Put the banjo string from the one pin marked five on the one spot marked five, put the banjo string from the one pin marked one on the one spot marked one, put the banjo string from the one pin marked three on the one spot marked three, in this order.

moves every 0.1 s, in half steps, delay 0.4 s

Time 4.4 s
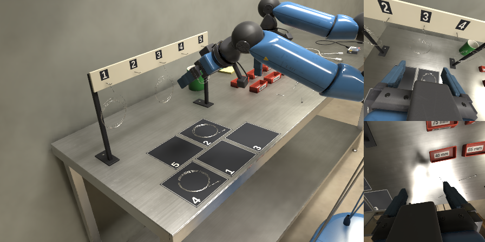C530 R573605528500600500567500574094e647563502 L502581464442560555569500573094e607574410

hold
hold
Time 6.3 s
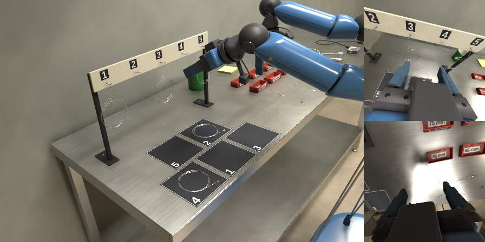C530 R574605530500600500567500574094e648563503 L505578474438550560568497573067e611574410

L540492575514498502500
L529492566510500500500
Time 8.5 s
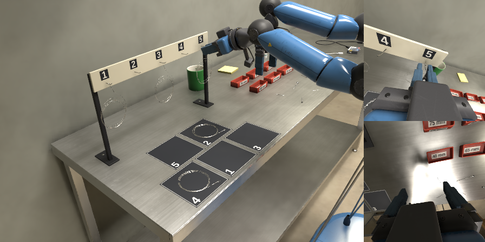C530 R574605529500600500567500574094e648563503 L515576513435537566566486573014e607573417

L500500500500500500493
hold
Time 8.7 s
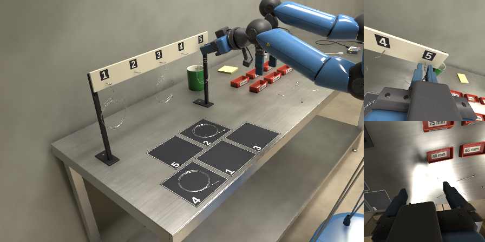C530 R574605529500600500567500574094e648563503 L514575514435537566566486573014e606573418

hold
hold
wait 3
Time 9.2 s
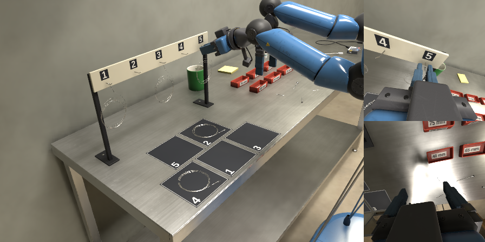C530 R574605529500600500567500574094e648563503 L514576514435537566566486573014e606573419

hold
hold
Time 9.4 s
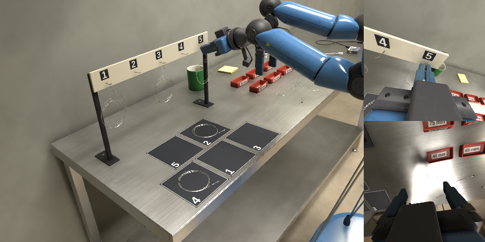C530 R574605529500600500567500574094e648563503 L514576514435537566566486573005e606573419

hold
L504496497
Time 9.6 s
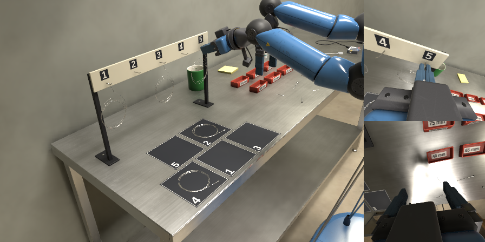C530 R574605529500600500567500574094e648563503 L514576514435537566566486573005e606573419

L507496495
L507496493
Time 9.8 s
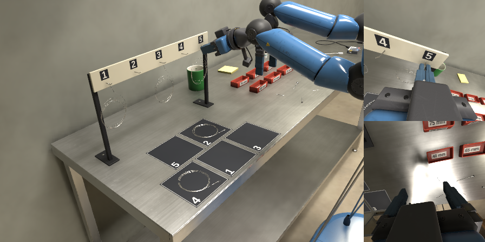C530 R574605529500600500567500574094e648563503 L514576514435537566566486573005e606573419

L507496493
L509494491
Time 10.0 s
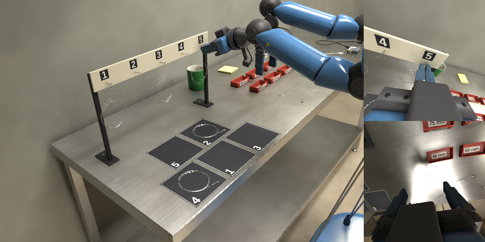C530 R574605529500600500567500574094e648563503 L514576514435537566566486573005e606573419

L511492490
L513490490
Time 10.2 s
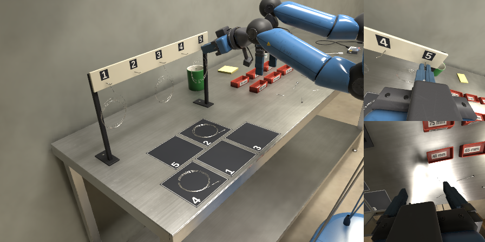C530 R574605529500600500567500574094e648563503 L515575513435537566566486573005e606573418

L514488488
L518488483
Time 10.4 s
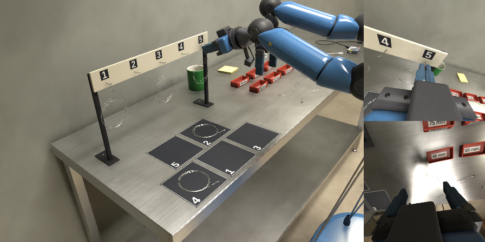C530 R574605529500600500567500574094e648563503 L515575512435537566566486573005e607573417

L520490483
L516494485
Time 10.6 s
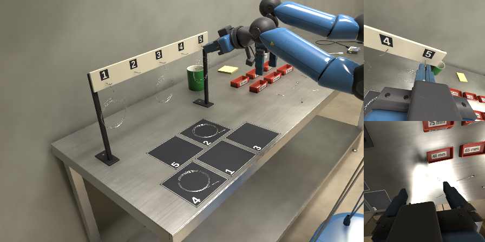C530 R574605529500600500567500574094e648563503 L517574511435537566566486573005e608573416

L511498490
L505500495
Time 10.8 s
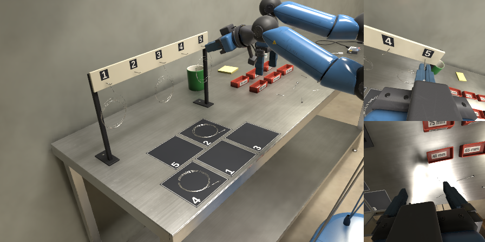C530 R574605529500600500567500574094e648563503 L518573510435537566566486573005e609573415

hold
hold
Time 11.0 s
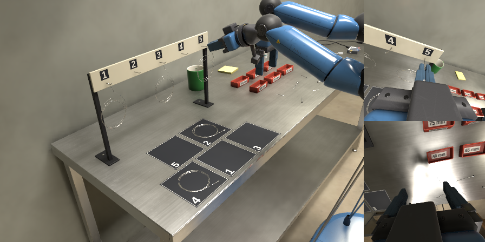C530 R574605529500600500567500574094e648563503 L520572508435537566566486573005e611574413

hold
hold
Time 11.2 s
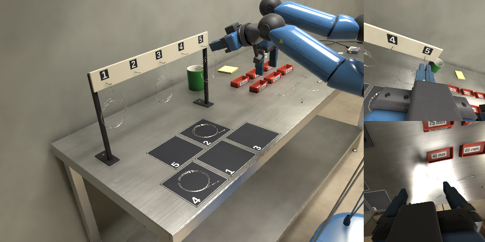C530 R574605529500600500567500574094e648563503 L521571507435537566566486573005e612574412

hold
hold
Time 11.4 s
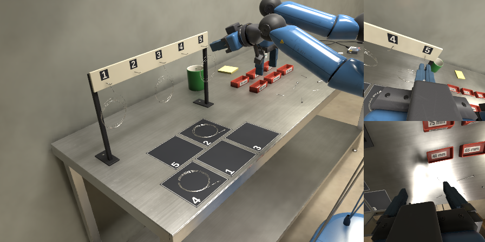C530 R574605529500600500567500574094e648563503 L522571507435537566566486573005e612574412

hold
L496502486497500496500
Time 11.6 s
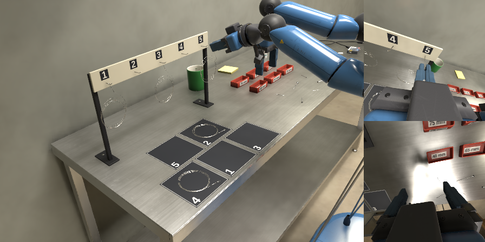C530 R574605529500600500567500574094e648563503 L522572507435537566566486573005e612574412

L491506471493500493500
R500498500 L485510456488502490500
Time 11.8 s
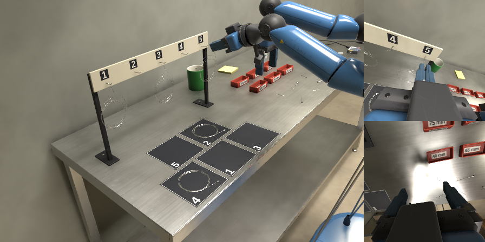C530 R574605529500600500567500574094e648563503 L522572507435537566566486573005e612574412

L478512447484502486500
L465520435479502483500
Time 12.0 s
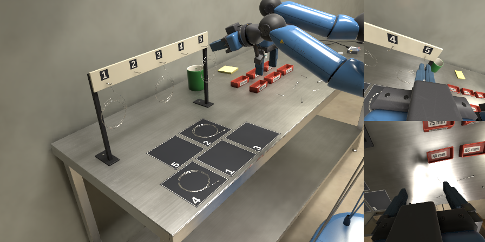C530 R574605529500600500567500574094e648563503 L522572507435537566566486573005e612574412

L458528426477502479500
L451532423474504478500
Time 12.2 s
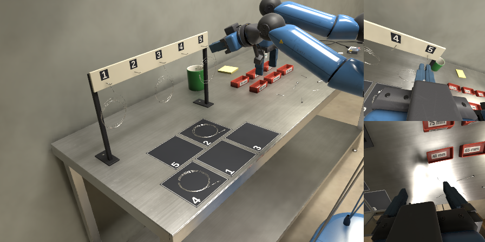C530 R574605529500600500567500574094e648563503 L521572504436540565566486574005e612574412

L448536423472504476500
L446540425472502476500
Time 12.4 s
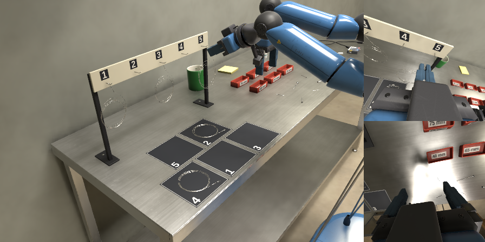C530 R574605529500600500567500574094e648563503 L518574498439547563566488574005e611574412

L444542428472502476500
L443546430472502478500
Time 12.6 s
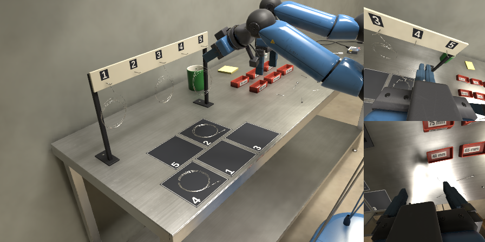C530 R574605529500600500567500574094e648563503 L514577490443557559566489574005e608574413

L443550432472502478500
L446556438472502476500
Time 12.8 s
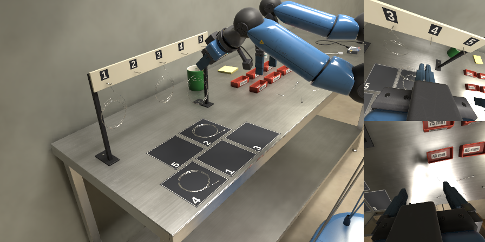C530 R574605529500600500567500574094e648563503 L508581481450568554567491574005e602573415

L451564447472502476500
L460574464472502478500
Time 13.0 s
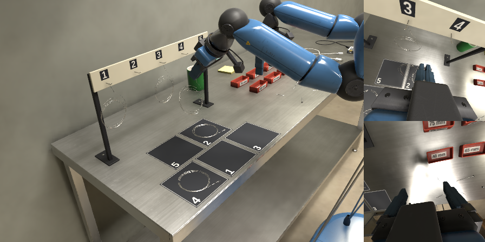C530 R574605529500600500567500574094e648563503 L501586473457577546567493574005e595571417

L473580480475502480500
L485578496477504481500
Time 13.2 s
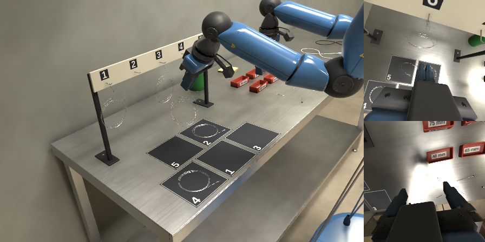C530 R574605529500600500567500574094e648563503 L495591466464585538567495574005e587569418

L495574507479502485500
L498566512486502490500
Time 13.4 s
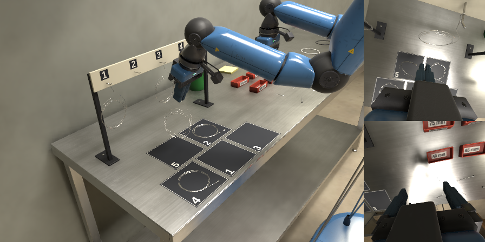C530 R574605529500600500567500574094e648563503 L489598460473592530567496574005e579565419

L498558512493500495500
L498548510498500498500
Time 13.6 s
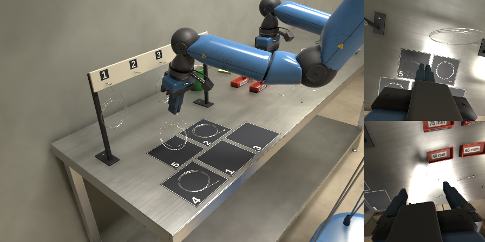C530 R574605529500600500567500574094e648563503 L486608457481596521568498573005e573562421

L499542508
L499534506
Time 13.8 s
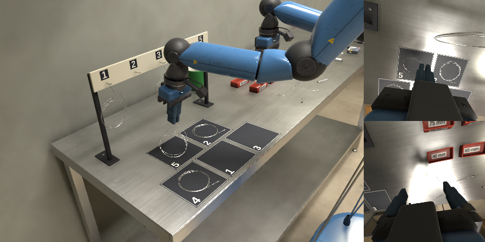C530 R574605529500600500567500574094e648563503 L485616458487598513569499573005e568559424

L499526506
L499518504
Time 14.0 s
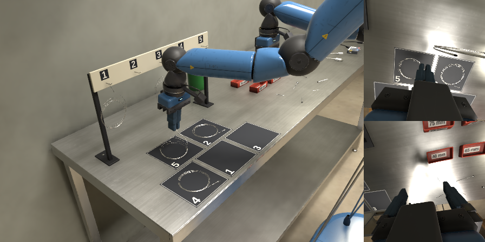C530 R574605530500600500567500574094e648563503 L485623459490599510569500572005e565557426

L500512502500500500521
hold
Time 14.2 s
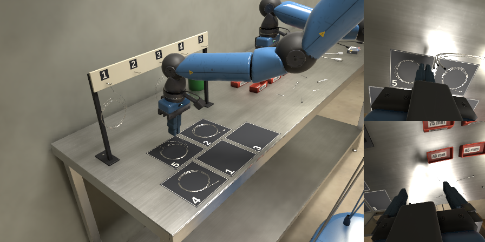C530 R574605529500600500567500574094e648563503 L484628460490599510569500572005e564555427

L500500500
hold
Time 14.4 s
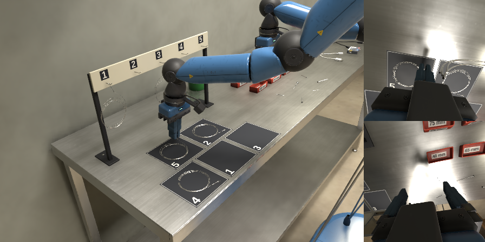C530 R574605529500600500567500574094e648563503 L484631461490599510569500572005e563554428

hold
hold
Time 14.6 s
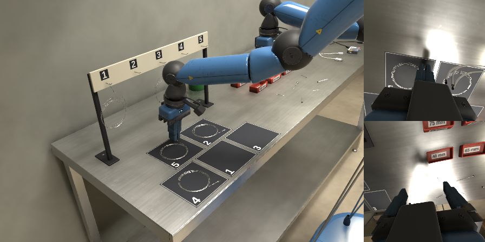C530 R574605529500600500567500574094e648563503 L484633461490599510569500572005e562554428

hold
hold
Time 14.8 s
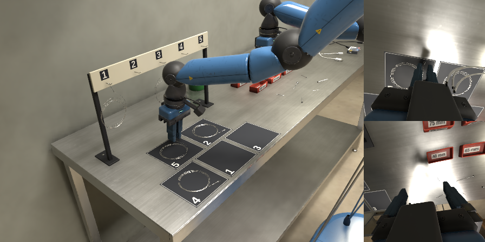C530 R574605529500600500567500574094e648563503 L484633461490599510569500572022e562554428

L500486498
L499472496503498504500
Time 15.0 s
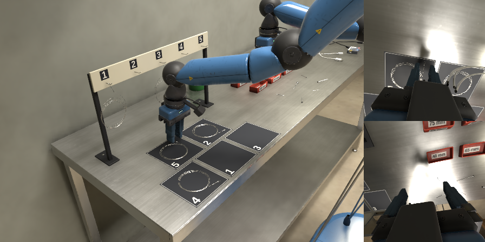C530 R574605529500600500567500574094e648563503 L484633461490599510569500572026e562554428

L495458491509498509500
L490448487516498514500
L485440482521498519500
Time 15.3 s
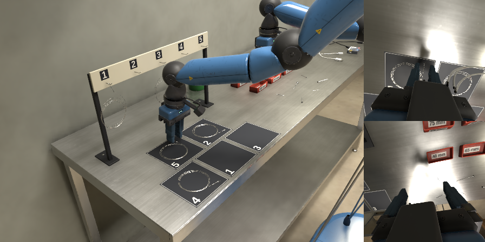C530 R574605529500600500567500574094e648563503 L484633461490599510569500572026e562554428

L480436477526498522500
L476436475528496522500
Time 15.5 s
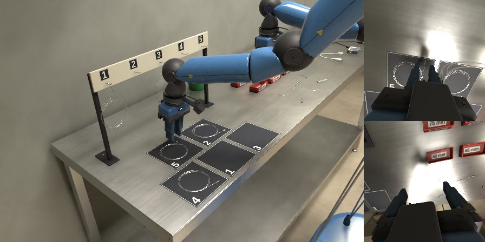C530 R574605529500600500567500574094e648563503 L484630461489599511569500573026e564555427

L474438474526496522500
L473440472526498522500
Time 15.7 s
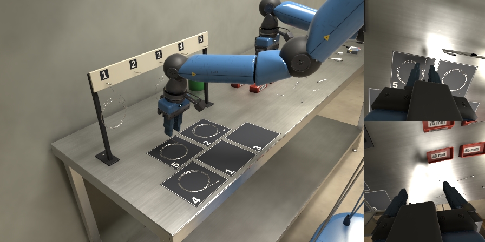C530 R574605530500600500567500574094e648563503 L483624459484597516568499573026e568558424

L471440470526498522500
L469440468526496522500
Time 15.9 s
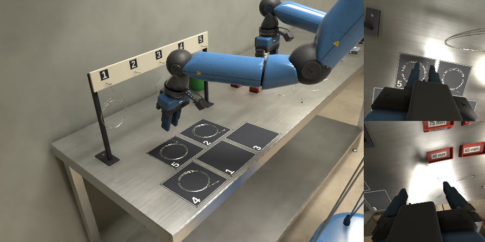C530 R574605529500600500567500574094e648563503 L481617457476594525568498574026e572562420

L468440466528496524500
L468442466528498524500
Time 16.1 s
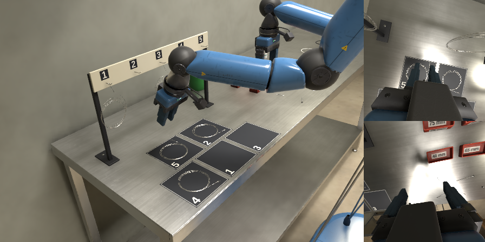C530 R574605529500600500567500574094e648563503 L478610454468588534567496574026e575564417

L466442467526498522500
L463444467526496522500
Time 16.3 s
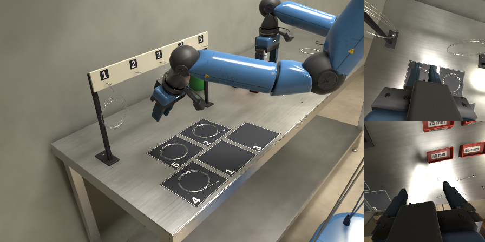C530 R574605529500600500567500574094e648563503 L475603451460581542567494574026e576565414

L461444468526496522500
L459448470524496523500
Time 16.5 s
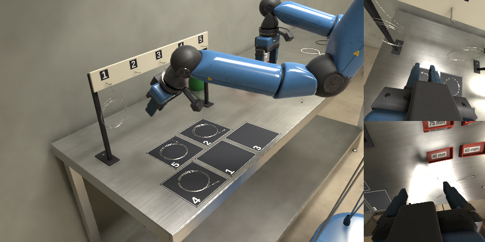C530 R574605529500600500567500574094e648563503 L471597447453573550566492575026e578566411

L459452474523498521500
L462462480516498514500
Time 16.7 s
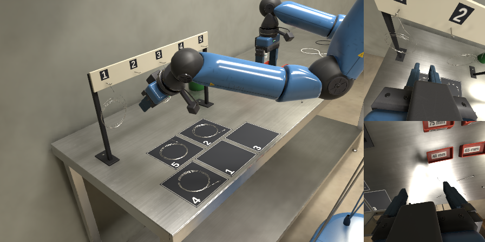C530 R574605529500600500567500574094e648563503 L467590444447563556566490574026e578566409

L466472487509498507500
L475486496
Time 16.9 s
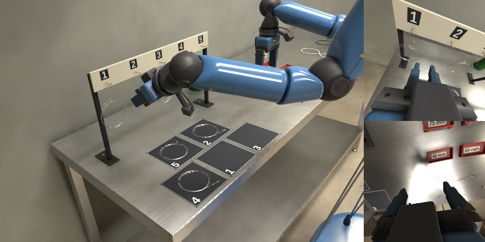C530 R574605529500600500567500574094e648563503 L463584440441552561566488574026e577565407

L482494499500500502500
L492498501
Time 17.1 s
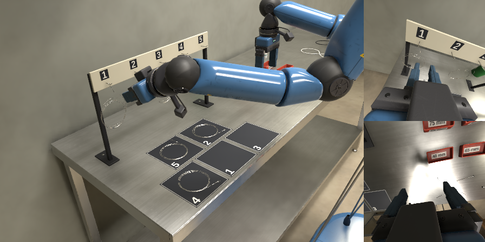C530 R574605529500600500567500574094e648563503 L458579437436542565566487574026e575564405

hold
L502498500
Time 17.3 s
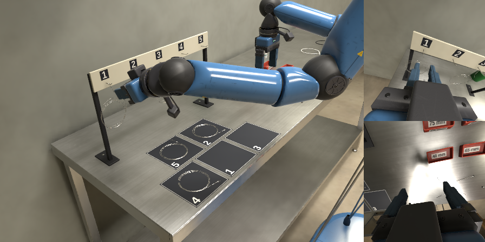C530 R574605529500600500567500574094e648563503 L454576435435538566566486574026e572562404

hold
hold
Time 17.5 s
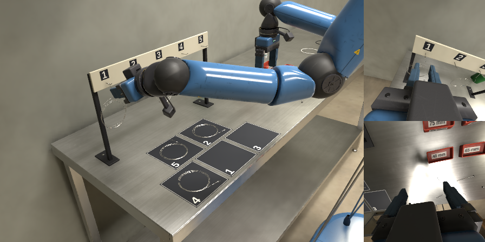C530 R574605529500600500567500574094e648563503 L452575435435537566566486574026e570561404

hold
L489502510500500500488
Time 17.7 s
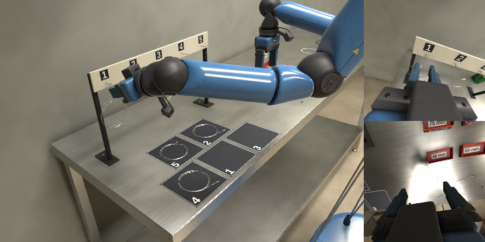C530 R574605529500600500567500574094e648563503 L452575435435537566566486574026e569561404

L480502517
L477502522
L477502520
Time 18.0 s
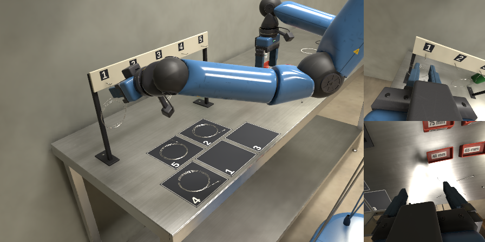C530 R574605529500600500567500574094e648563503 L452575435435537566566486574026e570561404

L482500515
L488498512
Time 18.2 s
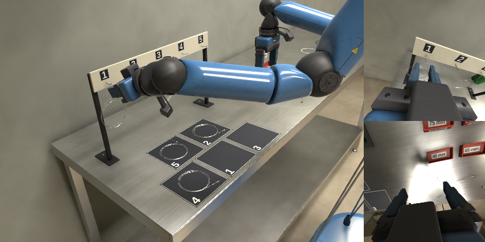C530 R574605529500600500567500574094e648563503 L450575437435537566566486573026e569561404

L493498507
L496500503
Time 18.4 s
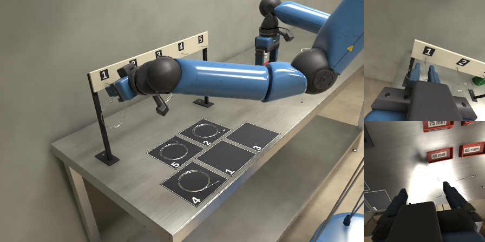C530 R574605529500600500567500574094e648563503 L448575439435537566567486573016e566559405

hold
hold
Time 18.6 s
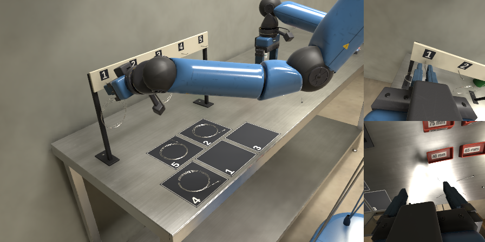C530 R574605529500600500567500574094e648563503 L446575441435537566566486573014e564558405

L500498500500500500493
hold
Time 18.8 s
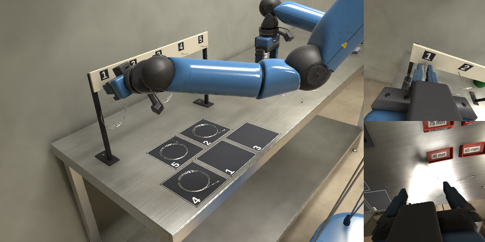C530 R574605529500600500567500574094e648563503 L445575441435537566566486573014e563557406

hold
hold
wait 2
